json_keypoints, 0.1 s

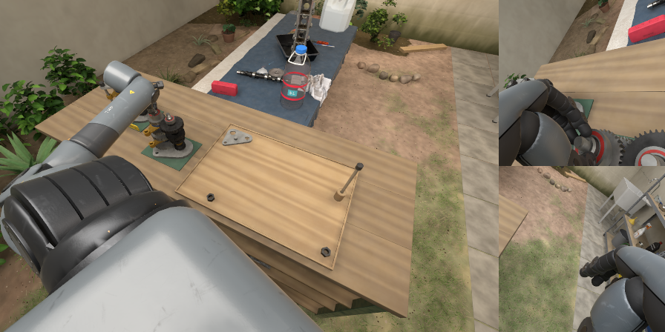R 483 -387 330, 0 1 -100, 100 0 0, 96, tips 17 -13 122, 29 106 123, 6 107 125, -18 107 121. L 326 751 197, 1 0 -100, -49 -87 -1, 17, tips 16 -31 121, 25 -63 123, 6 -65 123, -13 -41 61. Base. Head 43 54. Camera 99 41 721, 43 41 -80, 68 -73 0
{"right": {"points": [482.5, -387.8, 450.4, 424.9, -387.1, 330.2, 540.9, -387.1, 330.5], "thumb": [16.8, -12.7, 121.9], "index": [29.1, 106.0, 123.5], "middle": [5.6, 107.0, 124.6], "ring": [-18.0, 106.8, 121.1]}, "left": {"points": [325.1, 750.2, 316.7, 317.1, 734.3, 196.6, 335.2, 766.7, 196.8], "thumb": [16.0, -30.7, 121.0], "index": [25.0, -63.2, 122.9], "middle": [5.6, -65.4, 123.0], "ring": [-13.3, -41.2, 61.0]}, "base": [0.0, 0.0, 0.000], "head": [0.752, 0.941]}

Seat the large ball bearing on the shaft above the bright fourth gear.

{"right": {"points": [486.1, -380.8, 451.3, 428.1, -380.9, 331.3, 544.1, -380.8, 331.3]}, "left": {"points": [327.1, 754.8, 307.7, 312.9, 732.0, 188.3, 335.9, 774.1, 187.1], "thumb": [16.0, -25.7, 122.0], "index": [26.0, -74.2, 124.9], "middle": [5.6, -68.4, 123.0], "ring": [-13.3, -41.2, 61.5]}}
